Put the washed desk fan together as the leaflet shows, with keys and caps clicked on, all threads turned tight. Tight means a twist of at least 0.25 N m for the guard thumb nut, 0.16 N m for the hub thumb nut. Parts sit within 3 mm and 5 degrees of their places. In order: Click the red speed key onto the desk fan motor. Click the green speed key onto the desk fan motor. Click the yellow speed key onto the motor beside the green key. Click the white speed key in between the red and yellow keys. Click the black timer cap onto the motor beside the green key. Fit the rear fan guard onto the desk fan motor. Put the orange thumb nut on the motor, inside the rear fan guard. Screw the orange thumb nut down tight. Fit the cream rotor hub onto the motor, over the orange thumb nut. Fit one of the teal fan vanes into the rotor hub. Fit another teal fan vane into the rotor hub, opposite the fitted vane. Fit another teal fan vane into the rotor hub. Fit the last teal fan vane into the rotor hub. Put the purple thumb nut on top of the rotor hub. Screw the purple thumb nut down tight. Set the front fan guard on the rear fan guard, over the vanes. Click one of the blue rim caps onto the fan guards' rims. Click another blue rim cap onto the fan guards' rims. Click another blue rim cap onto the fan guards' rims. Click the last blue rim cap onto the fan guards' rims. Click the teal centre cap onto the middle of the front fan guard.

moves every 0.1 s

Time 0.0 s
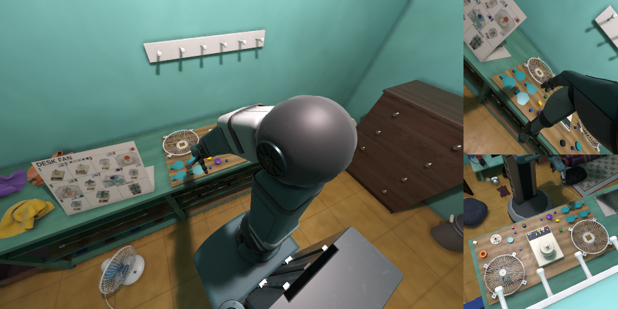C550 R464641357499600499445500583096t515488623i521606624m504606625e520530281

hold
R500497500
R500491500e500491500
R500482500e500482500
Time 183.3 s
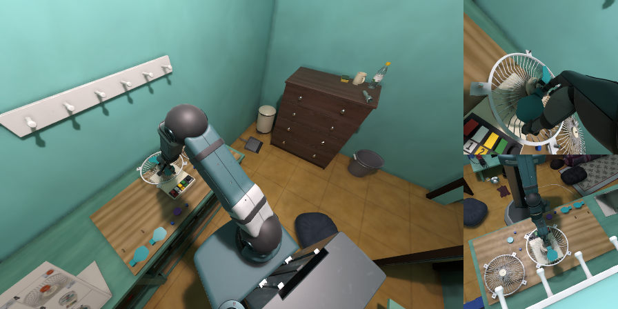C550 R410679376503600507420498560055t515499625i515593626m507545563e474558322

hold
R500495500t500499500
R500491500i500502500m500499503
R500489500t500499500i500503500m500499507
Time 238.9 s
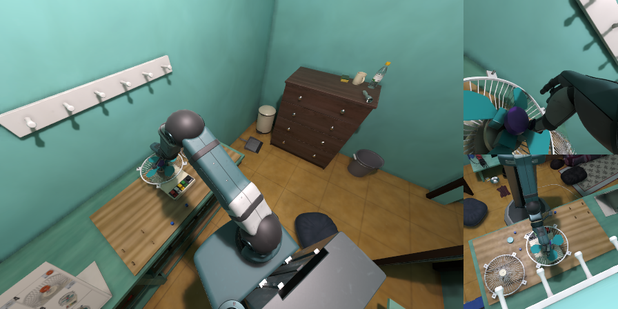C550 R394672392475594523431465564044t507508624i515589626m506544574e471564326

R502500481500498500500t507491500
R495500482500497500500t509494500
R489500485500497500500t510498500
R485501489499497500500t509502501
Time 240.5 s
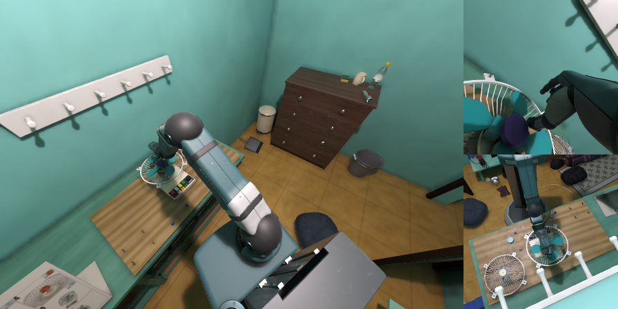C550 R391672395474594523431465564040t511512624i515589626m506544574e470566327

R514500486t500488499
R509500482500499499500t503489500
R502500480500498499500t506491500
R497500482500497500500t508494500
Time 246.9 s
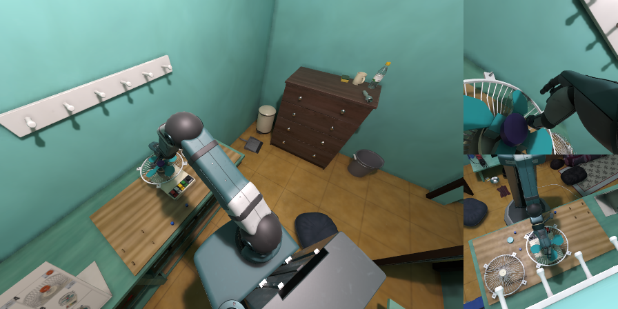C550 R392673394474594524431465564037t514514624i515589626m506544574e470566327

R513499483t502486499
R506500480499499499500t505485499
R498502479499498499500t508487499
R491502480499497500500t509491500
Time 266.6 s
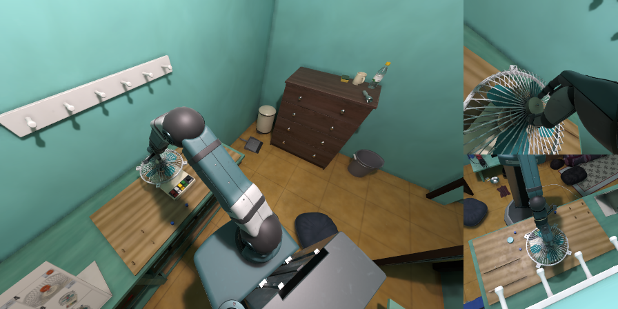C550 R397670383499600500425499566030t515515624i515576626m507544564e472560323

Rm500499508
Rm500500506
Ri500499500
Rm500500502
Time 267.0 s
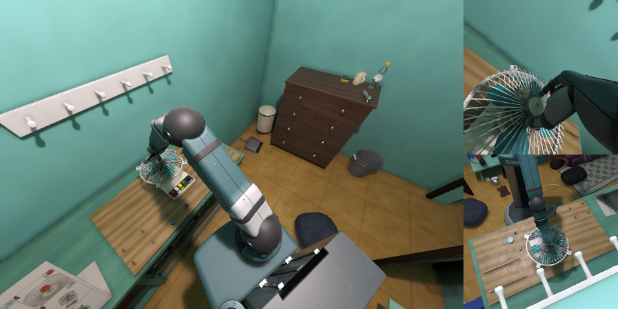C550 R397670383499600500425499566034t515513624i515581626m507543573e472560323

R500495500
R500490500m500500501
R500488500
R500489500
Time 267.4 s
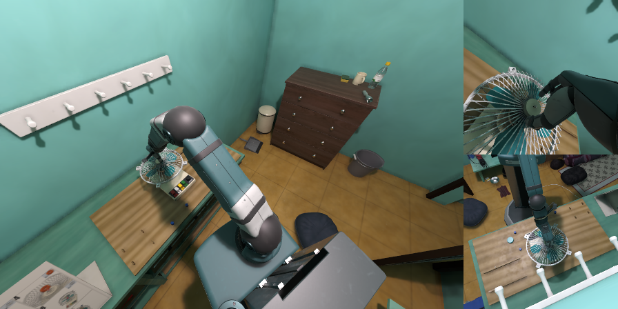C550 R397667383499600500425499566034t515513624i515580626m507543574e473559322

R500493500
hold
hold
hold
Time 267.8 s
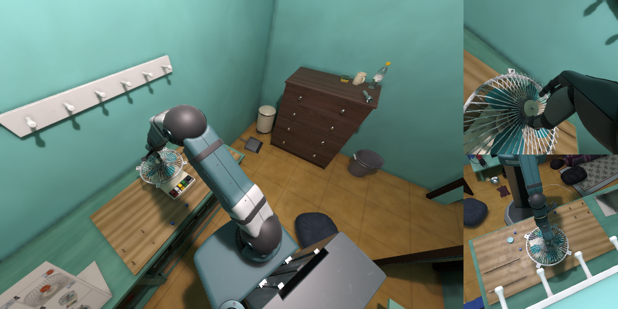C550 R397665383499600500425499566034t515513624i515580626m507543574e473558321

R504488496t500512500i500488500
R510478490
R521478477500499500500t500512500i500489500
R531487465t500503500
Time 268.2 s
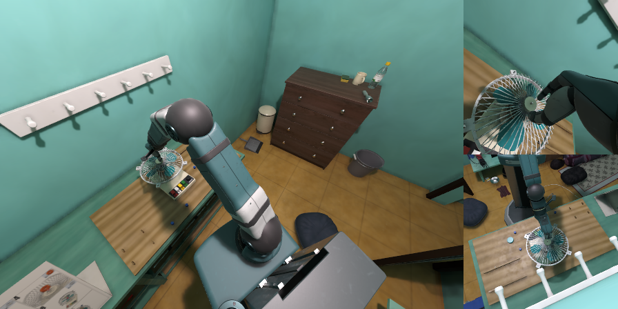C550 R403658376499600501425498566017t515524624i515568626m507543574e478551317

R538500458500499500500t500503500
R540511456500498499500t500501500i500496499
R539521457t501507499i501492498m500500498
R537529458499498499500t500502500i500500499m499500500
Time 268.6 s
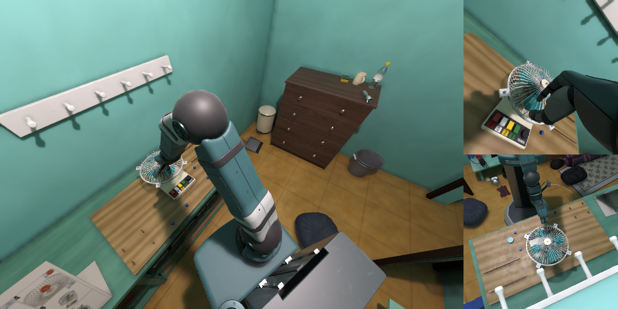C550 R419664359499600501423498564010t515528624i516563625m507543573e486543309

R535536461i500502500
R532540464499498499500
R528546468t500499500m500500501
R524551473500498499500
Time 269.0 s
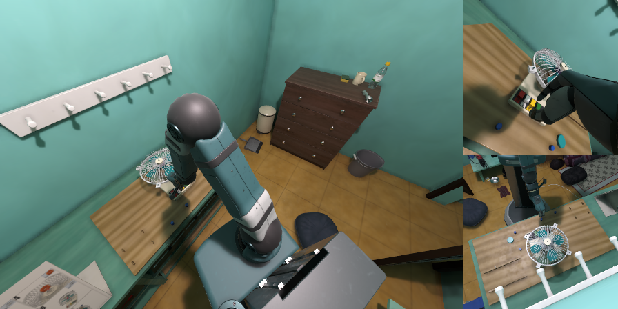C550 R432681345499600500422499562012t515527624i516566625m506543574e483545310

R519554479
R513554485500499500500
R507546491
R503535496
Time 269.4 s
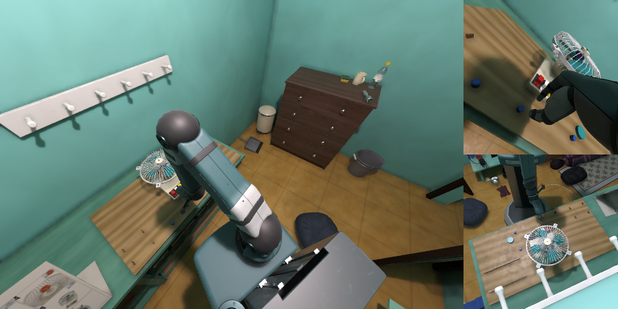C550 R437700339499600500421499561013t515527624i516566625m506543574e469560319

R502519498
hold
R500500500
hold
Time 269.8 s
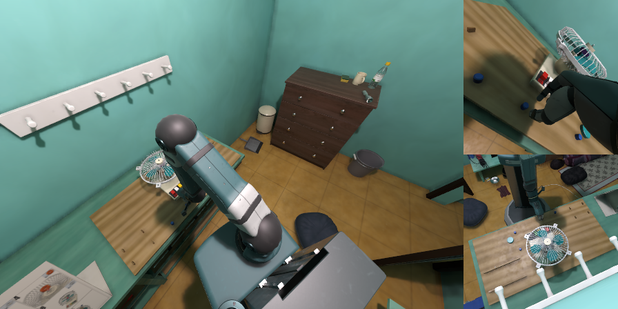C550 R437705339499600500421499561013t515527624i516566625m506543574e466565322

R499501500
R496507495500498499500
R494515490500496499500
R495518491
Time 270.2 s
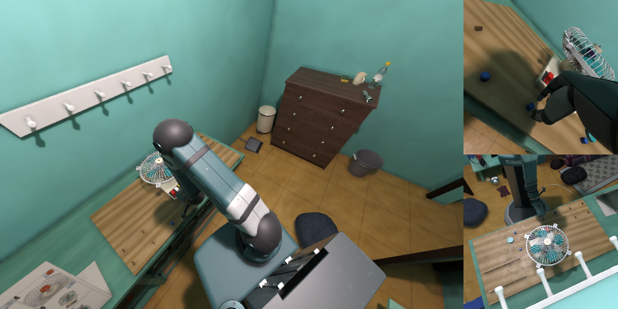C550 R436709336500600500419500558013t515527624i516566625m506543574e464567321

R498516497
R500509499
R500503500
hold
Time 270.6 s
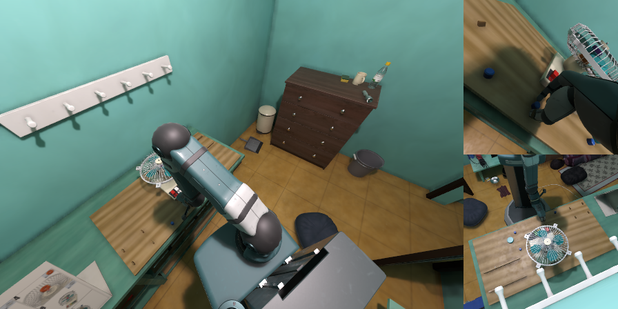C550 R436713336500600500419500558013t515527624i516566625m506543574e461572322

Rt500505500i500497500
hold
Rt500505500i500497500
Rt500504500i500496500
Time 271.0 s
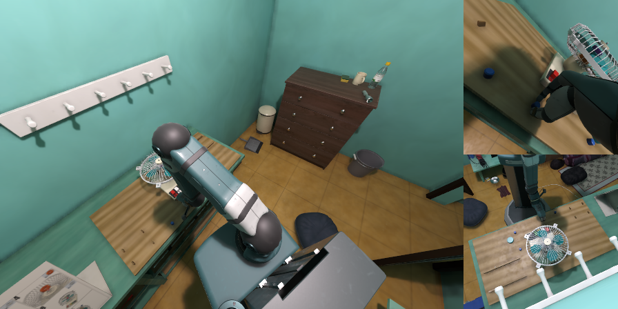C550 R436713336500600500419500558006t515532624i516563625m506543574e461572322

Rt500504500
Rt500504500i500496500
Rt500501499i500499499
Rt501506498i501494498m500500498
Rt501511496i502489496m500500497
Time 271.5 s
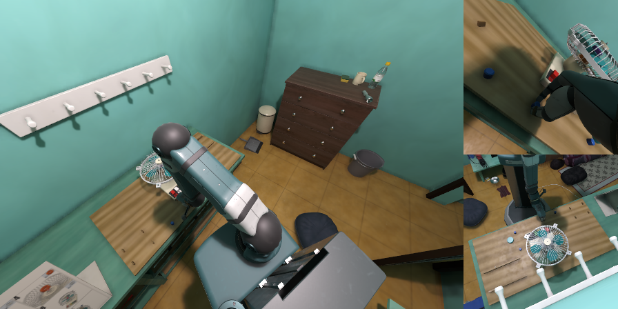C550 R436713336500600500419500558004t515534624i516561625m506543574e461572322

Rt501512496i502489496
Rm500500497
Rm500500497
Rt501507498i501493498m500500497
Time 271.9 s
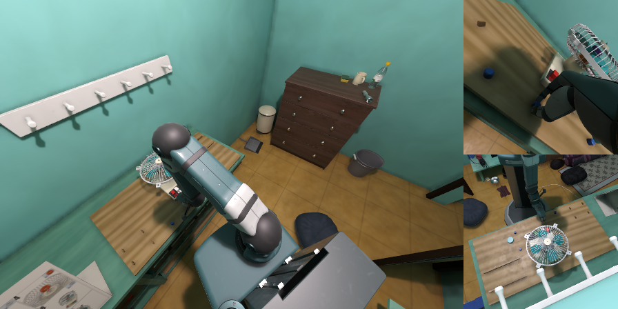C550 R436713336500600500419500558002t515535624i516560624m506544570e461572322

Rt501504499i500497499m500500497
Rm500500497
R500497500m500500497
R499485500500500500500
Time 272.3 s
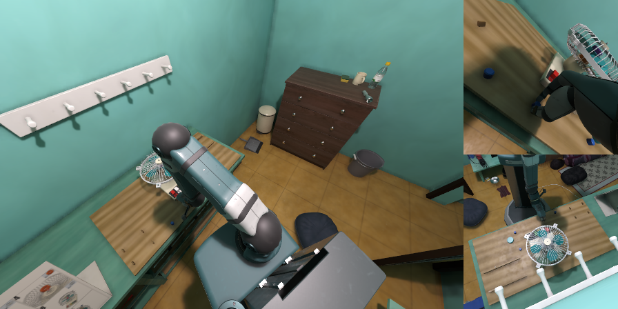C550 R436712336500600500419500558003t515534624i516561625m506544567e461571322

R496471501
R490457504500499500500
R483448508
R475447511500499500500
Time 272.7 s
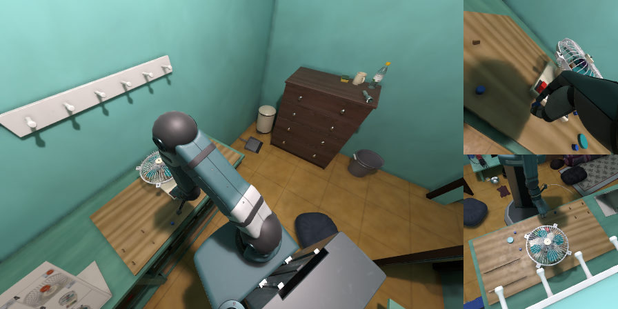C550 R432696338500600500418500557003t515534624i516561625m506544566e470557315

R469450513500498500500
R462455516500498500500
R457461518500498500500
R455471519500498500500
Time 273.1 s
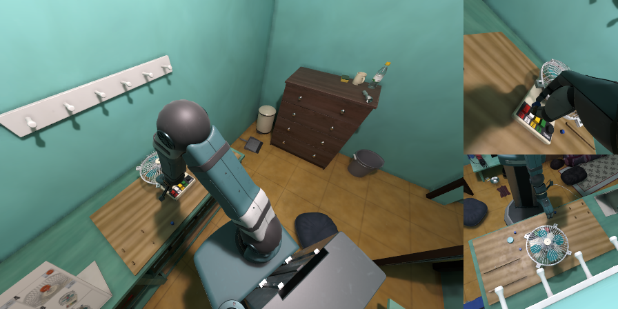C550 R417677344500600500416500555003t515534624i516561625m506544566e478547308

R457482518500498500500
R468497513
R480508508
R491509504i500495499m500501499
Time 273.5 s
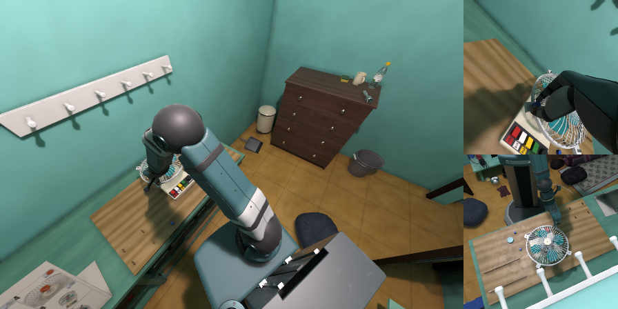C550 R403674349500600500415501553003t515534624i516561625m506544566e474551310

hold
hold
hold
R501504499501499500500
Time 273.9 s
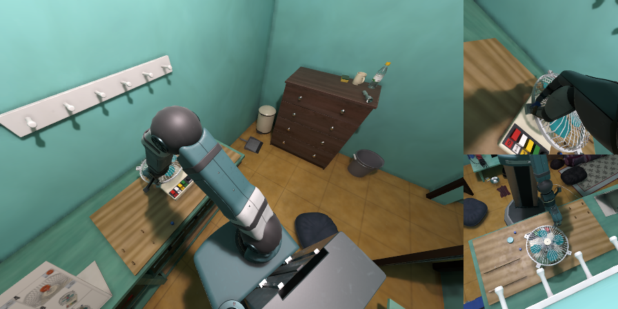C550 R402675350500600500415500553004t515534624i515561625m506544565e473551310

R501508499
R501507499
hold
hold
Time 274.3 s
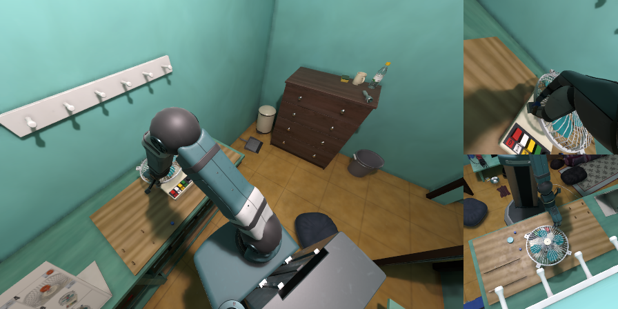C550 R402677349500600501415500553004t515534624i515561625m506544565e472553311

hold
R500501500
R500502500t500503499i500496499
Rt500501500i500499500
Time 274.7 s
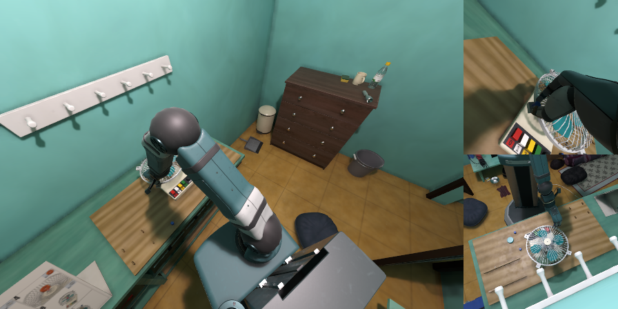C550 R402678350500600501415500553004t515534624i515561625m506544565e472553311

Rt500499500i500501500
Rt500498500i500502500
Rt500498500i500502500
hold
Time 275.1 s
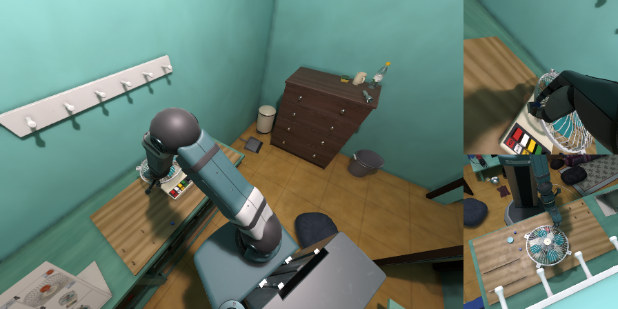C550 R402678350500600501415500553006t515533624i515563625m506544565e471553311

R500498500t500498500i499500500m500500502
R499492501t500497500i499500500m500498504
R499487502m500498504
R499489502m500500503
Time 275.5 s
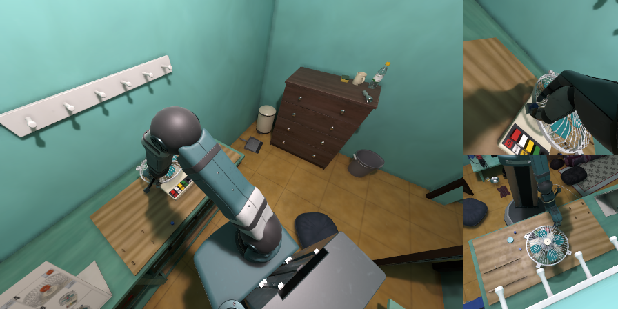C550 R402675350500600501415500553009t515530624i515564625m506543568e473551310

R500495501i500501500m500500502
Rm500500502
Rt500504500i500495500m500500505
Ri500495500
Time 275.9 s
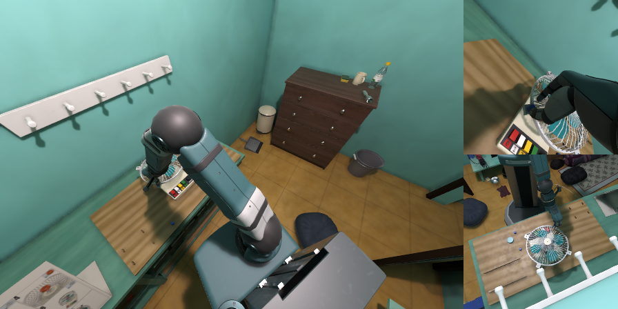C550 R402674350500600501415500553009t515530624i515565625m507543571e473551310

hold
Rt500503500i501495500
Rt500503500i501495500
Ri501495500
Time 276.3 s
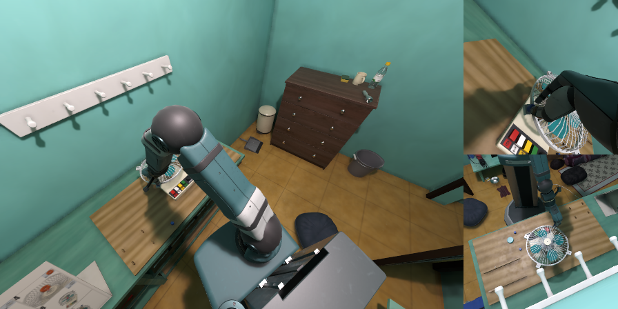C550 R402674350500600501415500553002t515534624i516559626m507543574e473551310

Rt500503500i501495500
Rt500503500i500495500
Rt500503501i500495500
Rt500504500
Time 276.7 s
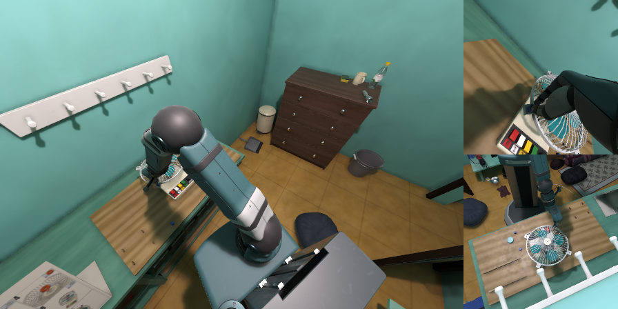C550 R402674350500600501415500553000t515537624i516553626m507543574e473551310

R500501500t500504500
R500506500t500502499i500498499
R500512500t500505499i501496499m500500499
R500515500i500497499m500500497
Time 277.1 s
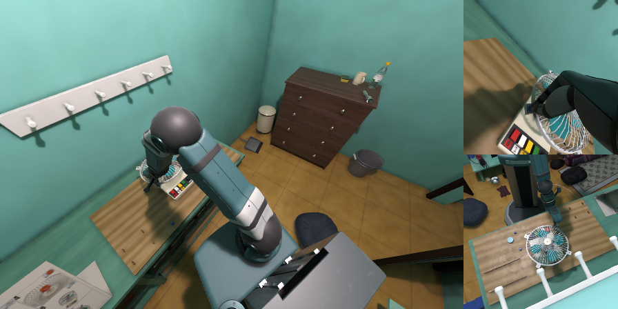C550 R402676350500600501415500553000t515538625i517550625m507543574e472552311

R501516500t500509498i501493498
R501517500t500510497i501492497m500500497
Rt501510497m500500498
Rm500501498
hold
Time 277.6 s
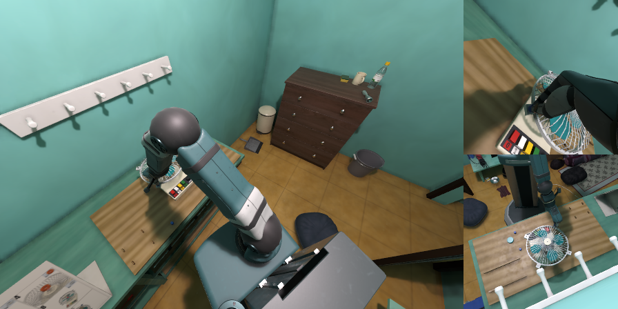C550 R401676351499600501415498553000t515538625i517549625m507544569e471553312

hold
R501508499
R502499499t501509497i501493497m500500499
R502495499499500499500t501504498i501498499m500500501
R502493499t500495500i499508501m500499503
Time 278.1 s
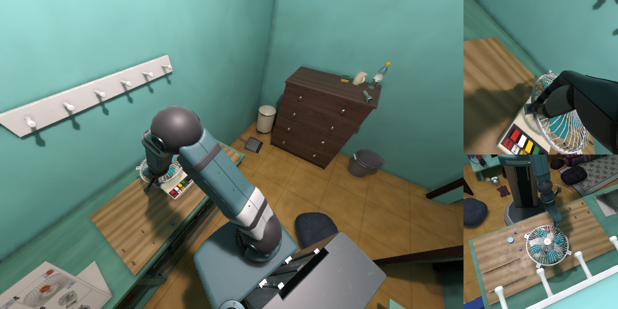C550 R402675350500600500415500553000t515539624i517550625m507544569e473551310

R502494499t500489500i498515500m500500505
R501499500t500489500i498514500
R500505500
R500509500m500500501
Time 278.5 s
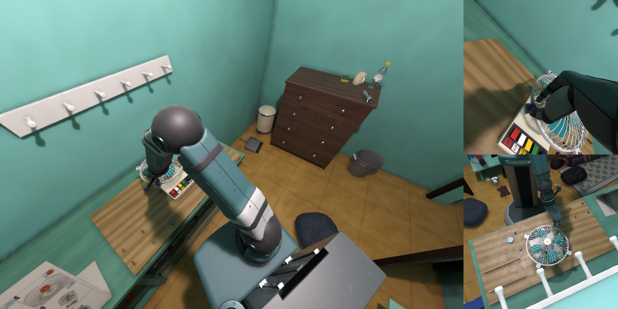C550 R403675350500600500415500553010t515529624i515564625m507544574e473551310

R500510500
R501510500i500501500
R501506500
hold
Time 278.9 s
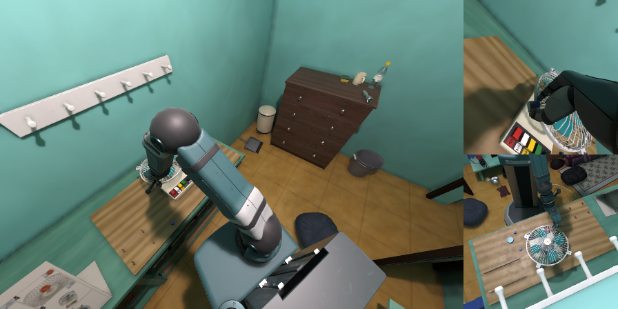C550 R403678350500600500415500553012t515528624i515565625m507544574e471553311

R500500500
Rt500504500i500496500
hold
Rt500504500i500496500
Rt500503500i500499500
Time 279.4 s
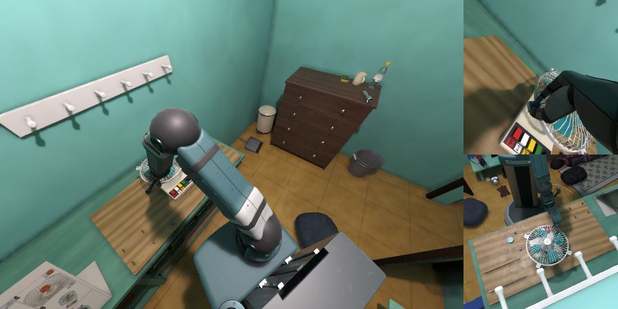C550 R403678350500600500415500553007t515531624i515563626m507544574e471553311

Rt500503500i500501500
Rt500503500
Rt500503500
Rt500503500
Rt499500500i500498500
Rt500504498i501493498m500500499
Rt501509497i502489497m500500497
Rt501512496i502487496
Rm500500497
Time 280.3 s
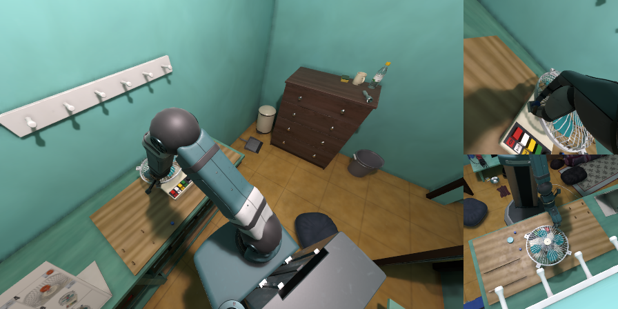C550 R403679350500600500415500553002t515536624i516561625m507544571e471553311

Rm500500497
Rm500500497
Rm500500497
hold
R500499500m500500497
R500497500
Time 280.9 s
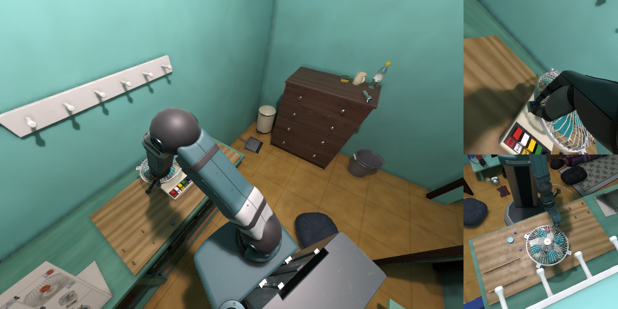C550 R403678350500600500415500553002t515536624i516561625m507544567e471553311

R499496500
Rm500500497
hold
R500497500
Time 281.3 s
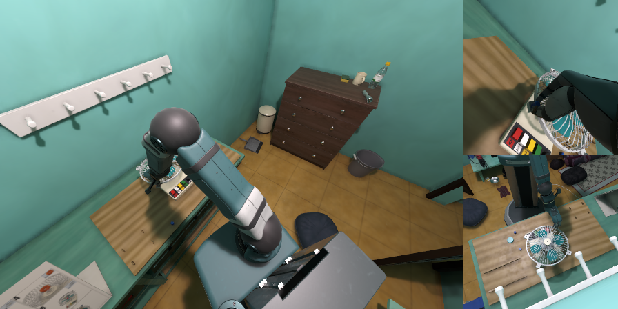C550 R403678350500600500415500553003t515535624i516561625m507544564e472553311

hold
Rt501506498i501494498
R500498500t500501500i500499500m500500501
R500495500t500498500i500502500
R500487500t500497500i500504500
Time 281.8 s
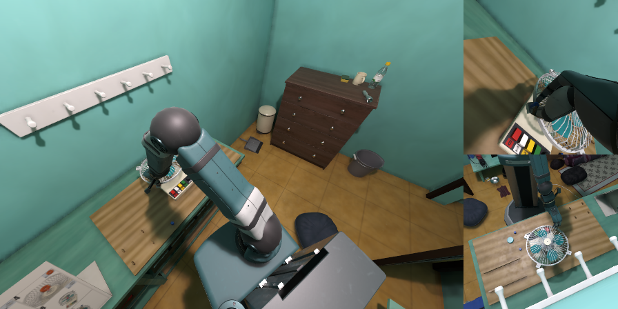C550 R402677350500600500415500553005t515534624i516562625m507544564e472553311

R502482498t500499500i500502500
R504480494t500495500i500503500m500500502
R508488486500499500500t500495500i500502500
R514502475500497500500m499499507
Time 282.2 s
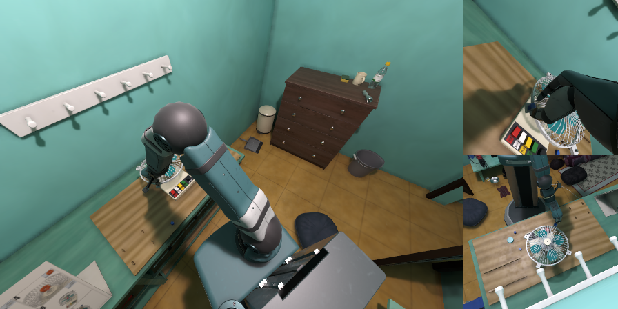C550 R405670346500600500414499552011t515529624i516566625m507544566e476548307

R518519467500496500500t500497500
R521532463500495499500m500500504
R522540461500495499500m500501503
R521544461500495500500m500500502
